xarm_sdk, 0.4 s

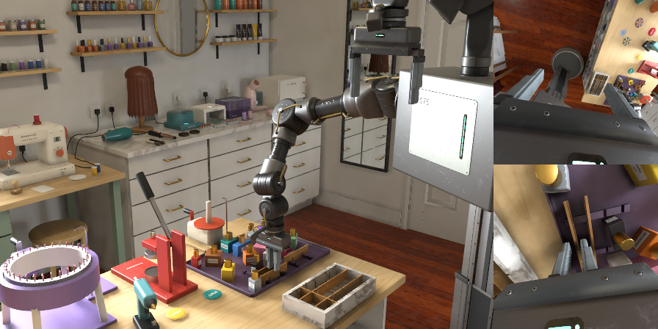R 343 -490 54, -1 0 -100, 46 -89 0, 18. L 400 149 724, 0 0 -100, 45 -89 0, 110. Base. Camera 981 989 881, -33 -90 -28, -94 35 -1
right.set_servo_cartesian([342.6, -490.4, 53.7, -179.8, 0.3, 27.3])
right.set_gripper_position(141)
left.set_servo_cartesian([400.3, 149.4, 724.2, -179.8, 0.1, 27.0])
left.set_gripper_position(850)
base.move(0.0, 0.0, 0.0)

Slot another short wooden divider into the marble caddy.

right.set_servo_cartesian([342.3, -491.1, 30.2, -179.8, 0.1, 27.3])
right.set_gripper_position(2)
left.set_servo_cartesian([400.3, 149.3, 724.1, -179.8, 0.1, 27.0])
base.move(0.1, 0.0, 0.0)
